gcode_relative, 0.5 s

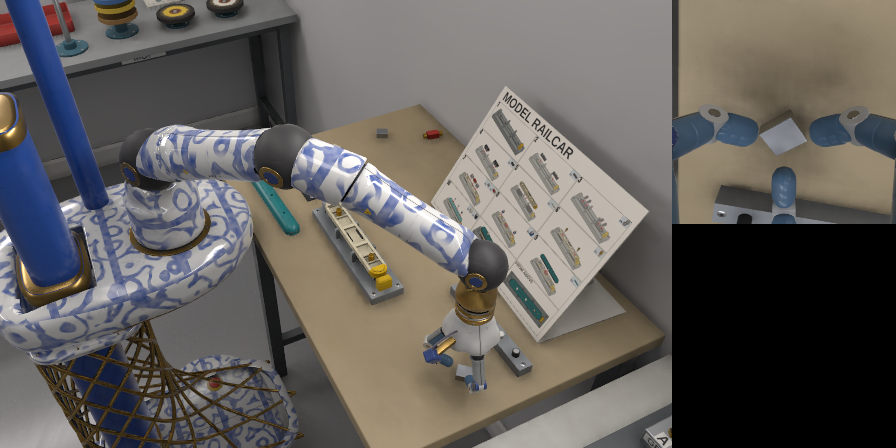R 430 -498 24, 0 0 -100, 26 97 0, 38, tips 0 -27 133, 24 14 133, -23 13 133. Base. Camera -9 -1011 950, 29 68 -67, 91 -42 -3

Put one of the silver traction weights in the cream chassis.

G91 G1 X-0.8 Y3.0 Z-12.5 A0.0 B0.0 C2.1 S38.6
